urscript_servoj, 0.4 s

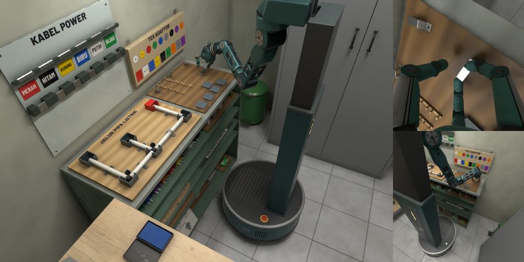R joints 38 21 94 38 -61 142, 563 -249 890, 42 -1 -91, -91 1 -42, 34, tips 0 -30 152, 21 12 152, -19 11 151. Torso joints 664. Base. Camera -241 1107 1823, 40 -61 -68, -86 -50 -6
servoj([0.6563, 0.3588, 1.6450, 0.6700, -1.0682, 2.4708])
rq_move(196)
set_thumb([0.000, -0.030, 0.152])
set_index([0.021, 0.012, 0.152])
set_middle([-0.019, 0.011, 0.151])
set_torso([0.664])
set_base([0.000, 0.000, 0.0000])

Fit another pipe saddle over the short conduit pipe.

servoj([0.6557, 0.3622, 1.6593, 0.6636, -1.0815, 2.4837])
rq_move(222)
set_index([0.012, 0.007, 0.148])
set_middle([-0.013, 0.007, 0.149])
set_base([0.000, 0.000, 0.0002])
